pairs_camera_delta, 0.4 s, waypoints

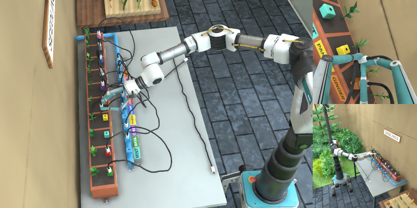R -261 9 1695, -86 49 13, -49 -87 1, 12, tips 0 -12 198, -10 7 193, -14 3 198. Base. Camera 2294, 0 -62 -78

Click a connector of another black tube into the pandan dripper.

position x=-1 y=-14 z=-13 rotation rx=+0.0 ry=+0.0 rz=+0.1 grip=+35 thumb thumb_x=+0 thumb_y=+35 thumb_z=-16 index index_x=-19 index_y=-24 index_z=-16 middle middle_x=+43 middle_y=-20 middle_z=-23 | base forward=+0 left=-1 turn_left=+0.0
